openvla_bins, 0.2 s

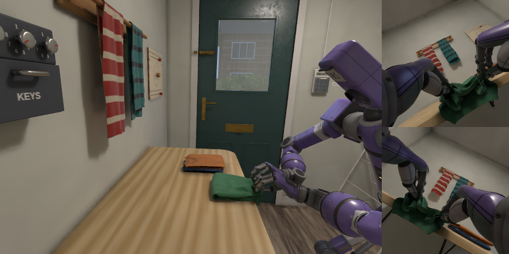R 291 235 915, -91 41 -7, -39 -89 -25, 0, tips 13 41 124, 22 49 125, 4 52 127, -12 47 122. L 269 240 812, -84 37 40, 43 90 6, 0, tips 12 -41 125, 21 -52 126, 4 -50 125, -13 -47 121. Base. Camera 449, 2 -98 -21

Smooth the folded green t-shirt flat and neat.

128 128 128 128 128 128 1 128 128 128 128 128 128 128 128 128 128 128 128 130 132 121 130 122 131 0 128 128 128 128 128 128 128 128 128 128 128 128 128 128 128
